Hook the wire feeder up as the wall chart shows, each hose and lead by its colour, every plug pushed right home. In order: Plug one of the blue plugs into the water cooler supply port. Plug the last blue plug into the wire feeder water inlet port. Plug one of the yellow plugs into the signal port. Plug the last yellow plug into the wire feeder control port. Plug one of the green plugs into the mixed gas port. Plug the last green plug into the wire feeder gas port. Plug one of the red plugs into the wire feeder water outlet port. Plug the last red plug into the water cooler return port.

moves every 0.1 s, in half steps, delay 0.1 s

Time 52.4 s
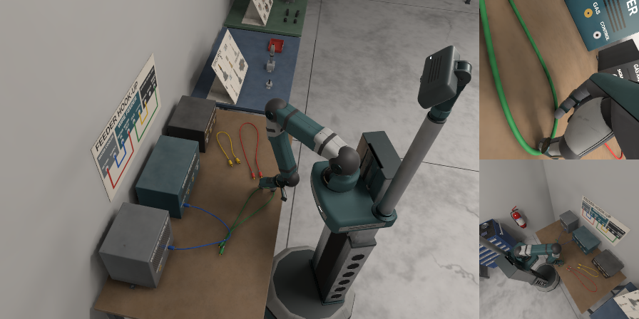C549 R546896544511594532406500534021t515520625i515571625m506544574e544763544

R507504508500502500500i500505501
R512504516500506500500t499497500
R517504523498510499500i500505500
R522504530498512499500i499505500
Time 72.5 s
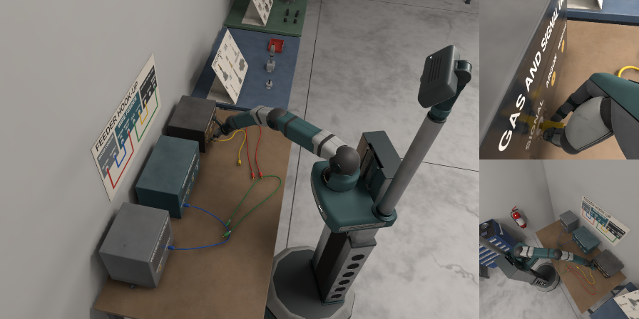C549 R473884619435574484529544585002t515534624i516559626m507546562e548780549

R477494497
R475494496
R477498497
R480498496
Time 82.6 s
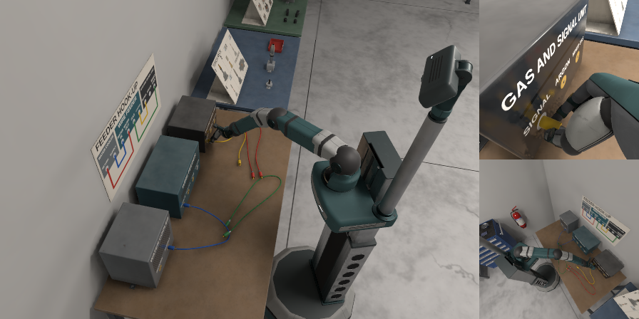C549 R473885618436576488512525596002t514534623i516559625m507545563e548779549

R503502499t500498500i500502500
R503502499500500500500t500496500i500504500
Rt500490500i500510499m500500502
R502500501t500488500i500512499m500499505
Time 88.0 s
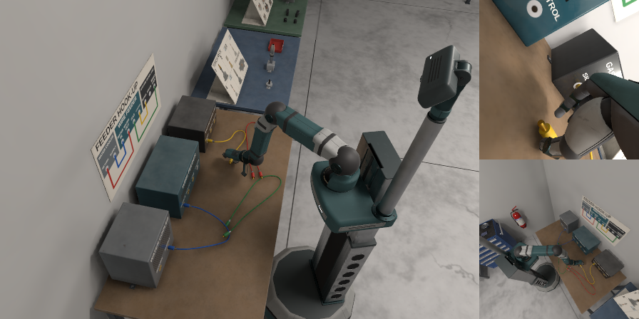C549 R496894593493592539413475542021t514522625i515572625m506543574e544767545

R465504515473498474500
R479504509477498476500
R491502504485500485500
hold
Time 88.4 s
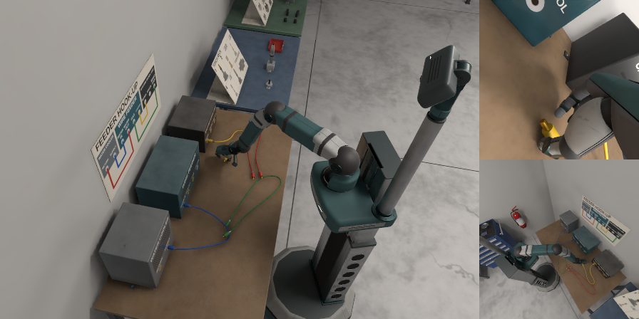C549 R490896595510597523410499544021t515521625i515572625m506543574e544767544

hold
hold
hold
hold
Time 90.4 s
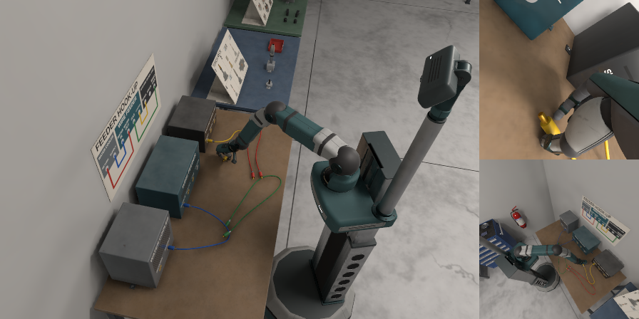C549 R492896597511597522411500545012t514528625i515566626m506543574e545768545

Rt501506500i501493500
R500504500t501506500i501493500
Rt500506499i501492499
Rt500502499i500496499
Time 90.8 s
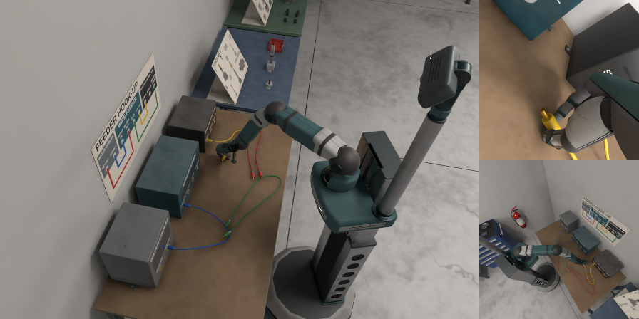C549 R491896597511597522411500545004t515533625i515562627m506543574e544768545

Rt501512496i502486495m500500498
Rt502522492i504475490m500500497
Rt503530487i506469485m500500497
Rm500500497
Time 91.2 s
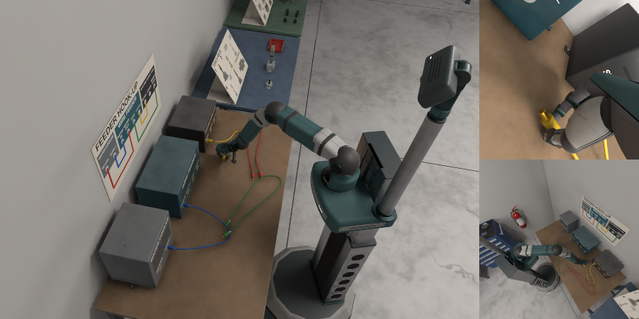C549 R491895598510597522411499545001t512535624i524557626m506543572e545768545

Rt507529487m500500497
Rt512528488m500500497
Rt514529487i504473486m500500497
hold
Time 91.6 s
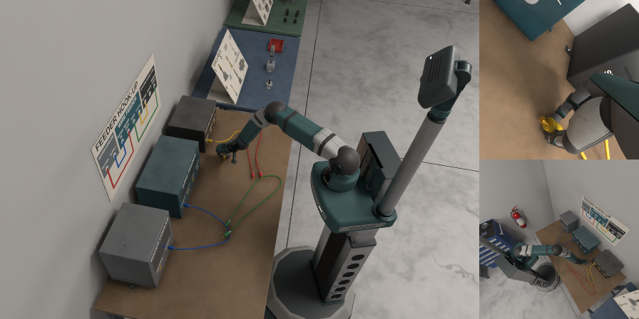C549 R491896597511597522411500545002t511534624i517558625m506544568e544768545

Ri504473487m500500497
hold
Rt506531487m500500497
hold
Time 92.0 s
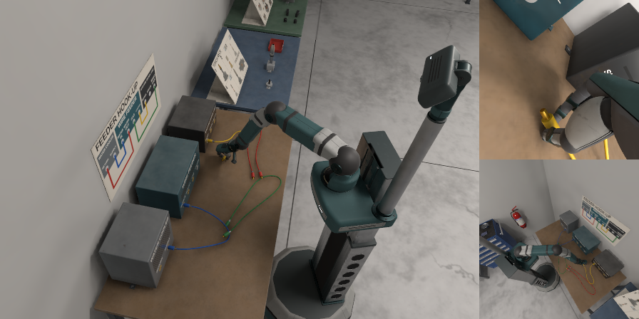C549 R491896597511597522411500545002t517533624i517558625m506544565e544768545

hold
R504502502494510503500t504524491i503479491m500501498
R504500505486522509500t504520493i502483493
R503500506479532514500t503516495i500486495m500501499
R503500506475538516500t503513496i499488496
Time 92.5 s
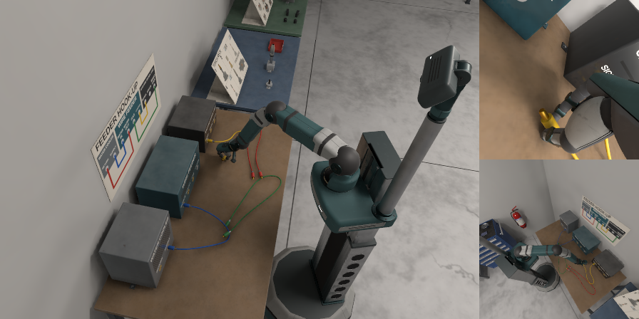C549 R492896598509599514416499554003t517533624i518559626m506545563e545768546

R504500505476542519500t502508498i499493498
R504502505480542521500t500505499i500496499m500500501
R504502505480542524500m500500503
R505502503482542525500m500499504
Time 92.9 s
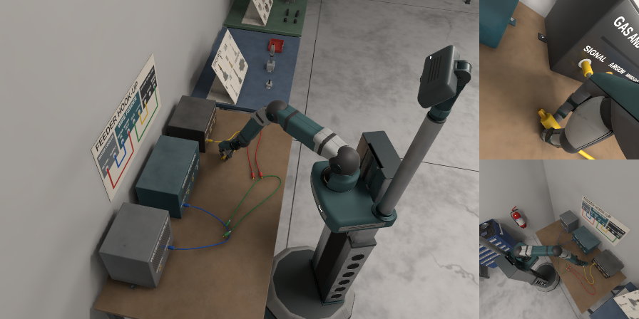C549 R492896598496600497436500577005t516532625i515560626m506545563e547768547

R506502501484540525500
R508502502485540528500
R508502502487540529500
R507504499489538533500
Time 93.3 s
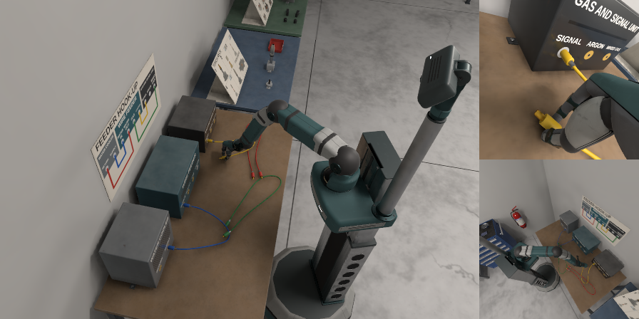C549 R492896598474596489463500593004t516533625i515560626m506544566e548769548

R505504498493536535500
R508506498493534537500
R508506498494532540500m500500502
R506508497496528541500
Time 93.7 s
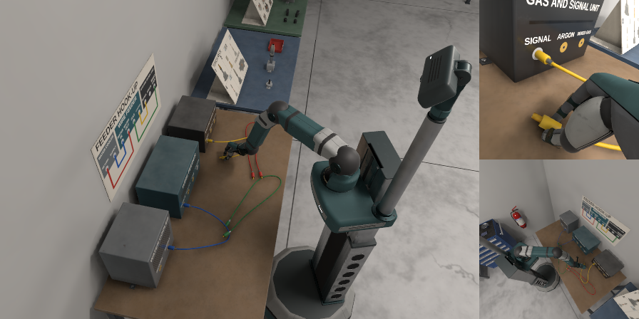C549 R493896598447585494488500599004t516533625i515560626m506544567e548772549

R505508498497522535500
R504506497499516527500t500506498i501493498m500501500
R504504497501508514500t500507498m500500499
hold
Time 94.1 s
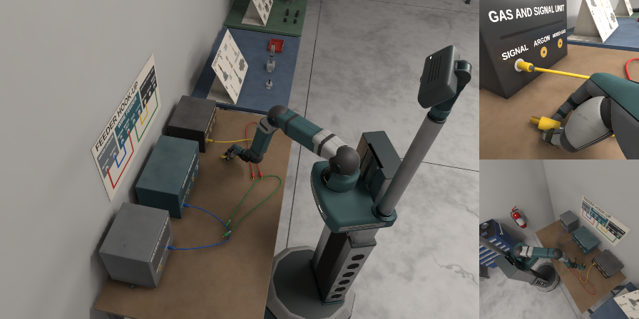C549 R493896598428570502503500600004t516533625i515560626m506544568e548778549

R500502500500500500500m500500499
Rm500500499
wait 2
Rt501514496i502486496
Rt502523492i504477491
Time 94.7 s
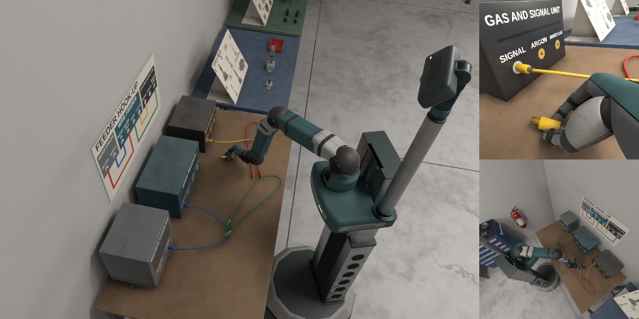C549 R493896598428569503504500600004t516533624i516560626m507544567e549778549

R497494501t503530487i506470486m500500498
R498484499t503530487i506470485
R500470500t503527488i506472487m500500497
R500464500t502520493i504479492
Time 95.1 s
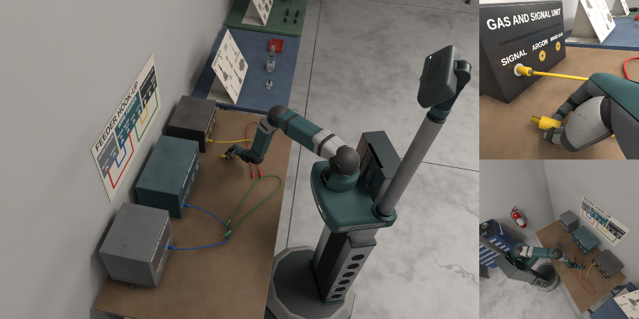C549 R493893598428569502504500600002t516534624i516559626m507544565e548775549

R499468502t501514496i503485495m500501498
R498476499
Rt501515495
R500496500
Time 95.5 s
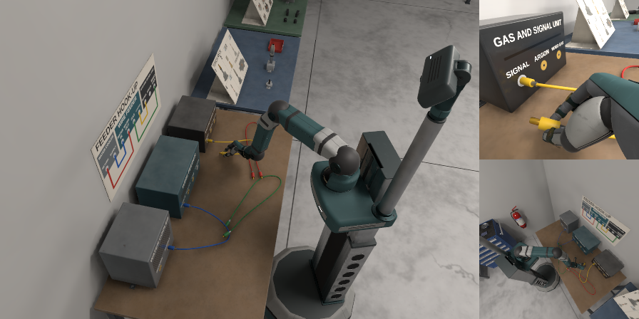C549 R493888598428569502504500600003t515534625i517560626m507545563e548770549

hold
hold
R494480490488504498500
R490460476472506496500
R480452453461508493500t503517495i502483494
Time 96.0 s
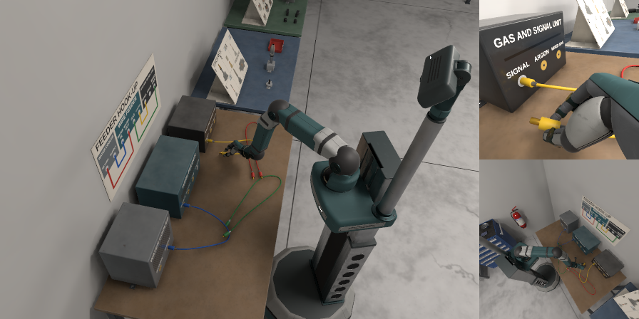C549 R492885597429570499505506600003t515534625i517560626m507545563e548763548

R471458432454510489500t503520493i502480492
R463468421449512484500t504523492i503477491
R459482416450512480500t504525490i504475489
R456500417452514476500t504528488i505472487
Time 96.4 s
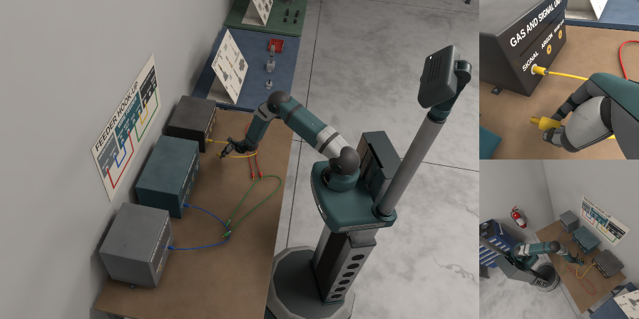C549 R486878582434573481515538591003t515534625i518560626m507545563e544749539

R453518422457514474500t505530487i504469485
R460536444467514477500
R470542470478510481500
R486530488490506490500t504530486
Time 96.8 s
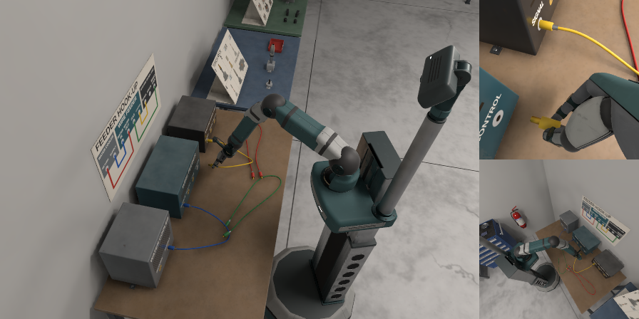C549 R478883567444576467532557575002t516534625i516559626m507545563e538754534

hold
R501500498500500500500t503523491i504476490
Rt502515495i503483494m500500499
Rt502514495i502484494
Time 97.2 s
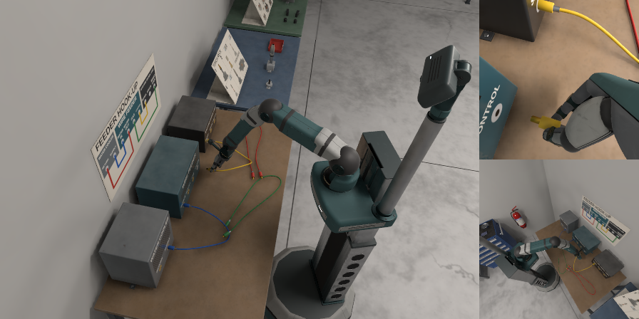C549 R477885566445576465535559573002t516535624i519560626m507545563e537755534

hold
R500500500t503515495i501484494
hold
hold
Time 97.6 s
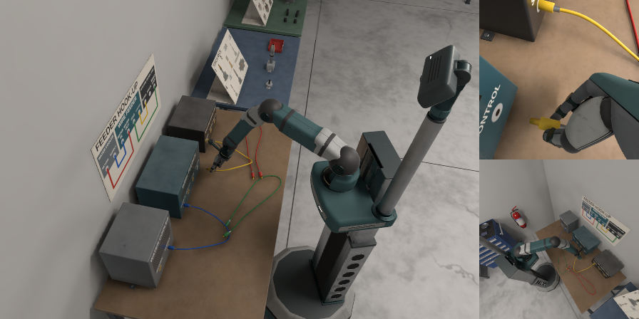C549 R477885566445576465535559573003t515534624i516560626m507545562e537755534

hold
hold
hold
R489500503502498501500
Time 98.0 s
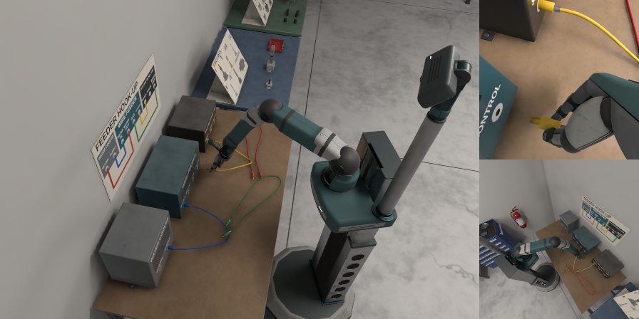C549 R477885566445576465535559573003t515534624i516560626m507545562e537755534

R477500506504498505500
R467500507505496507500
R461498509505496507500
R468498508
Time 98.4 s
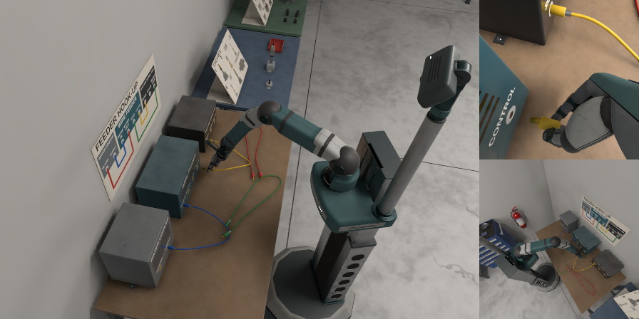C549 R471885568443575466531558576003t516534624i516560626m507545562e536757533

R478500506502498501500
hold
hold
hold
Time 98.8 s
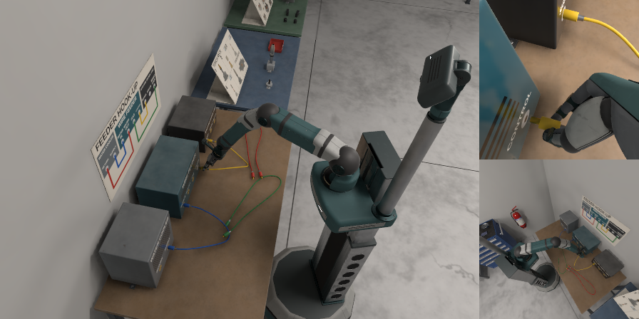C549 R468885569443575466529557577003t516534624i516560626m507545562e535760533

R497498501
R494498499
R491500500
R493500501
R493500501500500500500
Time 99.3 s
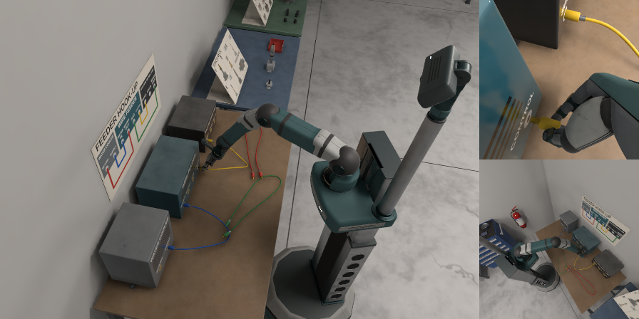C549 R466885569443575466529557577003t516534624i516560626m507545562e535761532

R492498502
R492498502
R492500502
Rt504516495i503483494m500500501
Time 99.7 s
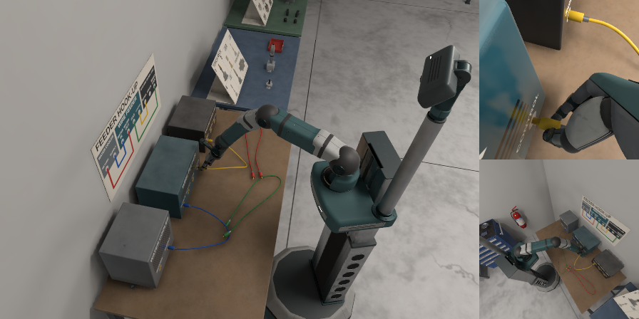C549 R465885569443575466529557576003t515534624i516560626m507545562e535762532

Rt504519493i503480492
Rt505522492i504477491
Rt505525490i504475489
R496498500t506531486i505468484
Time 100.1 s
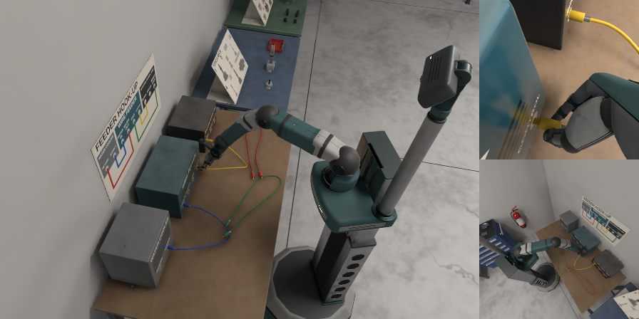C549 R465885569443575465529558576002t516535624i519560626m507545563e535762532

R491494500504496502500t505533484i502464480
R488492498507492504500t506533484
R486494497506492506500i506465481
R485496499504494505500
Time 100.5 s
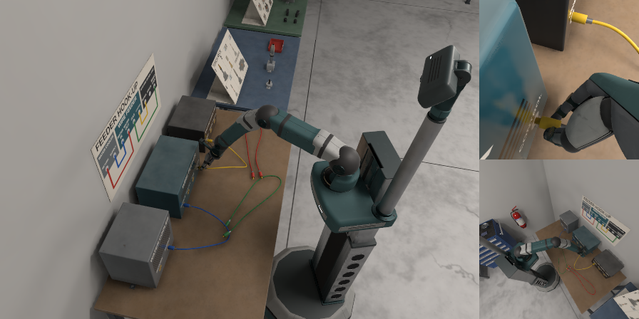C549 R464885569443575465526556579002t516536624i516560626m507545563e535762532

R484494500504494505500
R482494499504494505500
R479494500504496505500
R478494502503496504500
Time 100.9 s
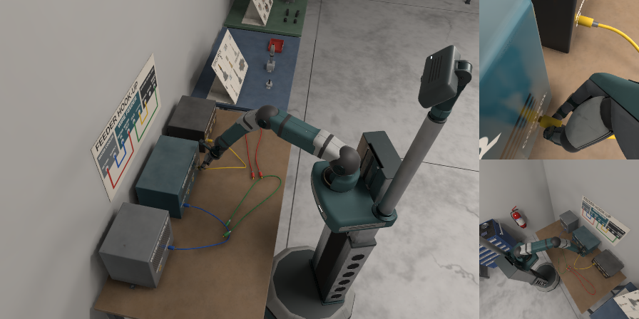C549 R463885569443575465522555581001t516536624i515561626m507545563e534762532

R476494503
R476494503t505531485
Rt504531485
hold
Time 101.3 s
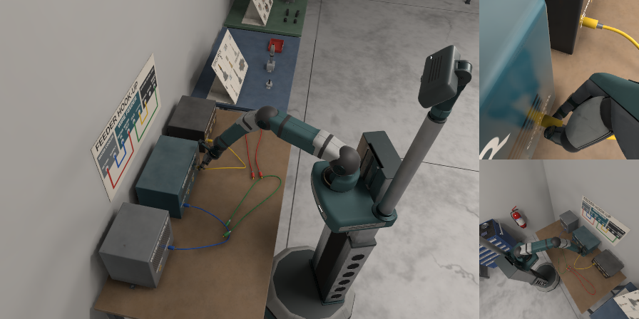C549 R461885569444575465521554581001t515537623i515562626m507545563e534763532

hold
R493498501502500501500t503516494i504480493
R502502501500500500500t501500500i500499500
R504502500t500498500i499502500
R503502499t500496500i499504500
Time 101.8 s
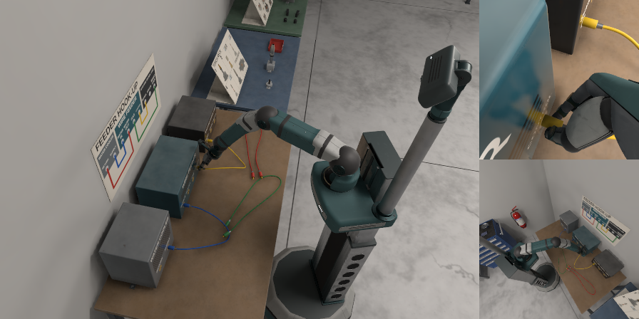C549 R462885569444575465522554581003t515536624i515563627m507545563e534763532

Rt500490500i500508499m500500502
Rt500485500i500510498m500497504
Rt500489501i500506499m500500505
Rm500500506
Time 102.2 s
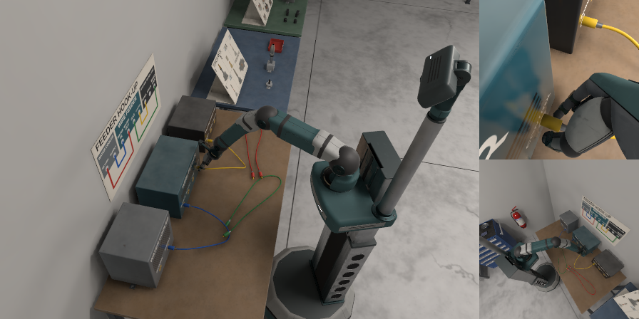C549 R462885569444575465521554581018t515525624i515572625m507543566e534763532

R504496502i500499500m500500506
R505492503m499500506
R508486507500502500500
R510482510
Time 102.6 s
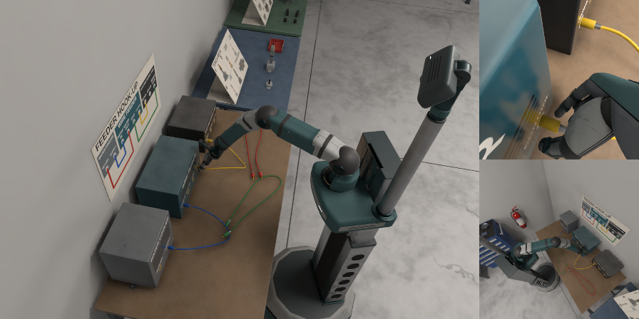C549 R463884569444575465522554581021t514521625i515572625m506543573e535761532

R514474512500504500500m500500501
R518468512
R530458500502500501500
R543454480505494503500
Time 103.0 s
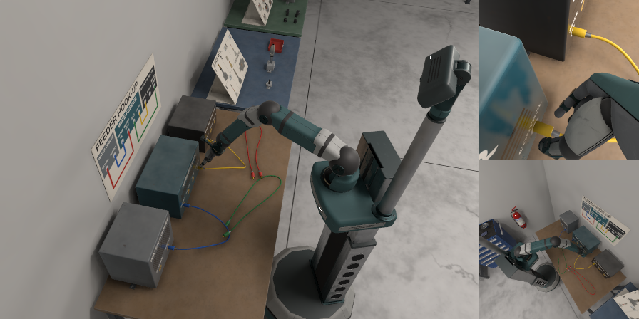C549 R466878572443575467523554581021t514521625i515572625m506543574e537753533

R554458450512484504500
R565466421515476506500
R566478404517470507500
R563490395520468506500
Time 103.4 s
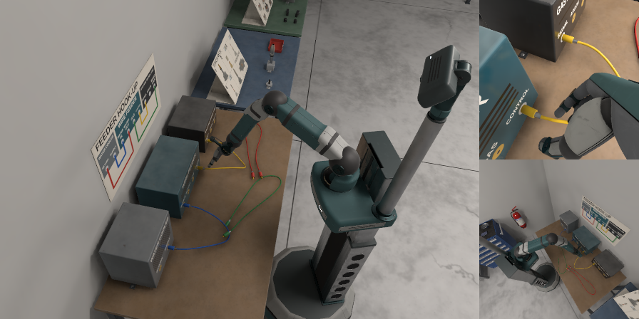C549 R479870560444576466510547588021t515521625i515572625m506543574e541738528

R558502393519466508500
R556508392519466508500
R554514388519464508500
R552518387520462509500
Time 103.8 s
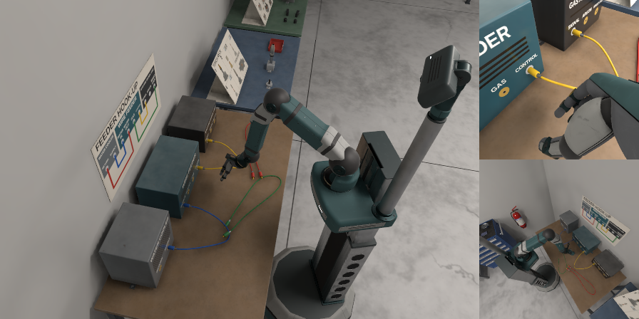C549 R492870538449578464485533593021t515521625i515572625m506543574e538735521

R549524388520462509500
R549528388520460509500
R546538389522458510500
R544544394523458512500
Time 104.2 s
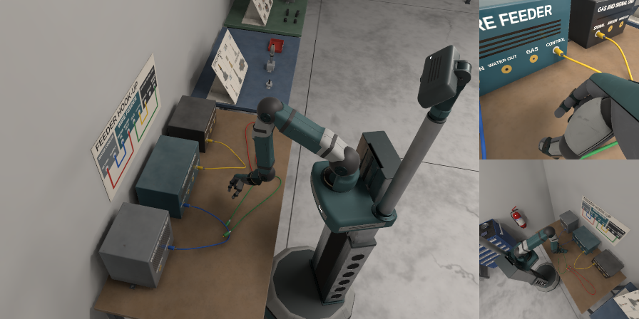C549 R504875515454581463457516589021t515521625i515572625m506543574e530745513

R533548418521464511500
R522546446516474509500
R510530473509486505500
R501512489
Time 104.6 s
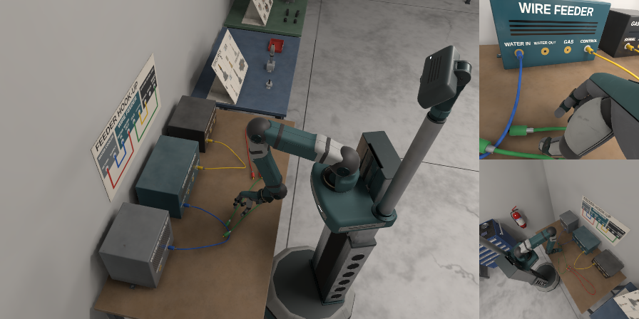C549 R511884501457583465437501578021t515521625i515572625m506543574e524760506

R500502496
hold
R496500498
R483504493500496500500
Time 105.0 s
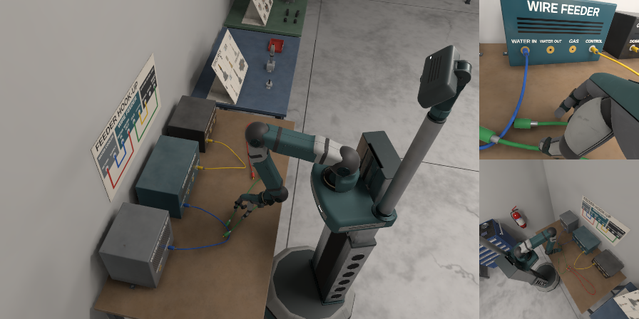C549 R510885500457583464436500577021t515521625i515572625m506543574e523760506

R469510486500494500500
R453520477500492500500
R446526473500490500500
R457528479500492500500
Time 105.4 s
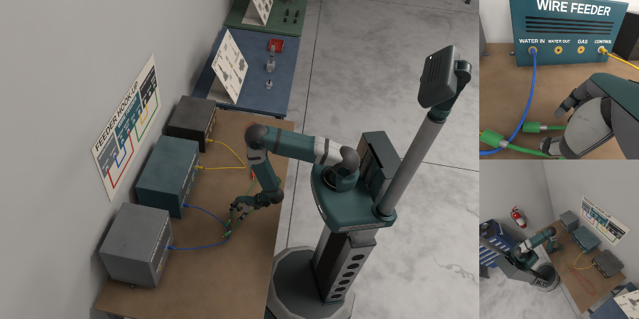C549 R503888496459583462432500574021t515521625i515572625m506543574e522762501

R473528488
R488528493500498500500
R496524498
R500520500
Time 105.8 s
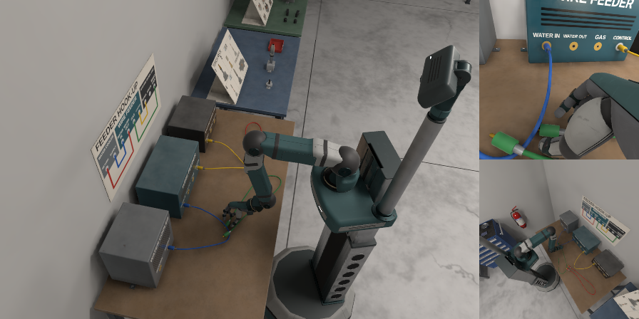C549 R498894494460583461430500571021t515521625i515572625m506543574e521767499

R499514502
R502508501
hold
Rt499500500
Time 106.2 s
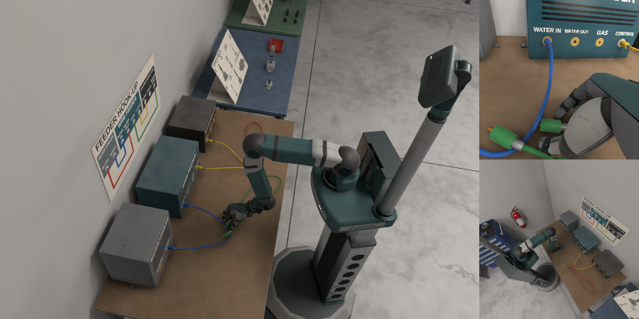C549 R498896494460583461430500571020t516522624i515572625m506543574e521769499

hold
Rt499505500i500496500
R499506502
hold
Rt499506500i500495500
hold
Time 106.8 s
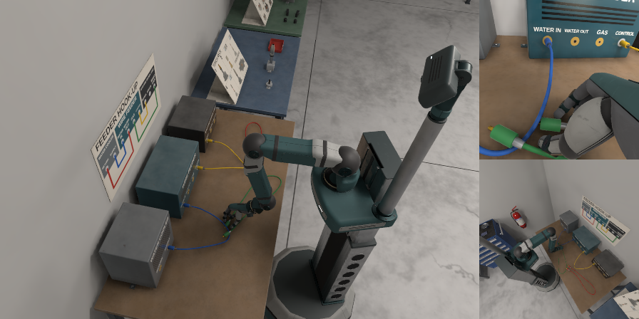C549 R498896493460583461430500571018t516524625i515570625m506543574e521769499

Rt499506499i500495500
Rt499507499i500495500
Rt499507499i500495500
Ri500495500
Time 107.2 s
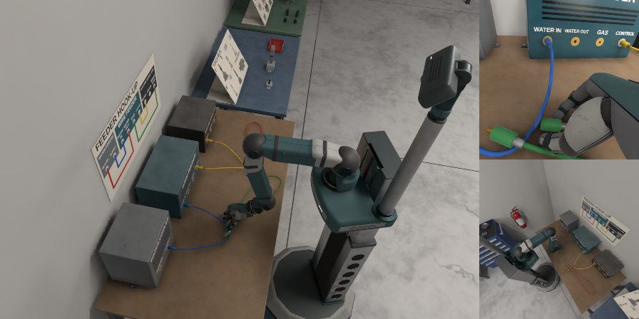C549 R498896494460583461430500571010t516529624i515565626m506543574e521769499

Rt499504500i500494500
Rt499504500i500494500
Rt499504500i501493499
Rt500505499i501492498
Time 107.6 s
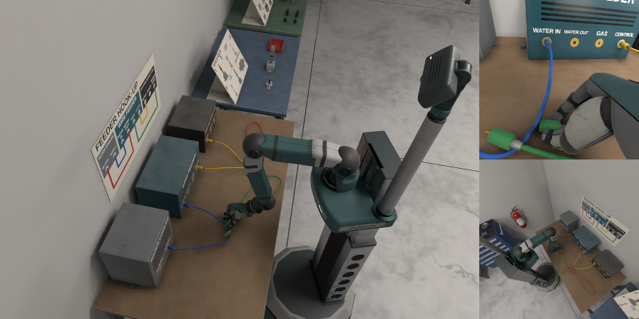C549 R497896494460583461430499571006t516532625i516563626m506544574e521769499

Rt501515495i503481493m500500498
Rt502525489i505472487m500500497
Rt502528487i505470485m500500497
Rt502529487m500500497
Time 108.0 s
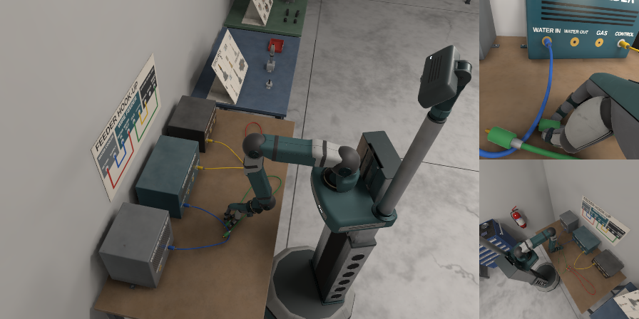C549 R498896494460583461430500571003t517534624i516559625m506544572e521769499

Ri506471487m500500497
Rm500500497
hold
Rm500500497
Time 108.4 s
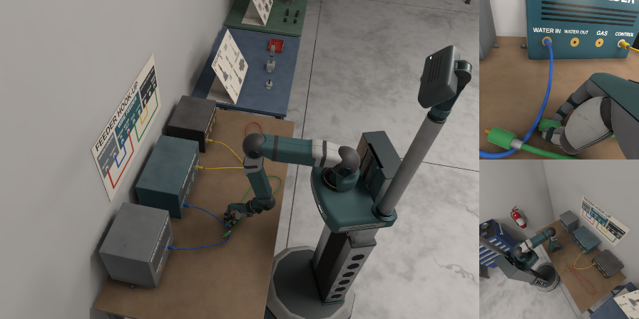C549 R498896494460583461430500571002t517534624i516559626m506544569e521769499

hold
hold
Rm500500497
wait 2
R502504501m500501498
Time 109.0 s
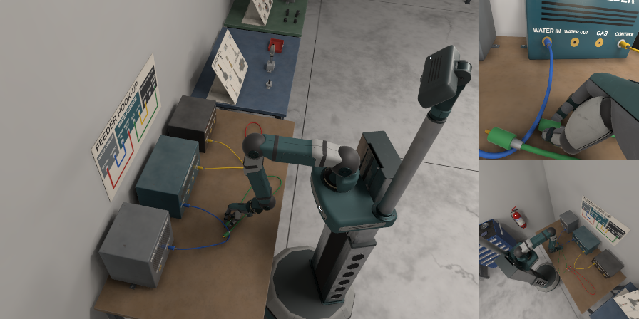C549 R498896494460583461430499571003t517534624i516559626m506544564e521769499

R505496507498502499500
R510486515498506499500
R512474520500506500500t501526489i505474488
R514468521500506500500t500519493i503481492m500500499
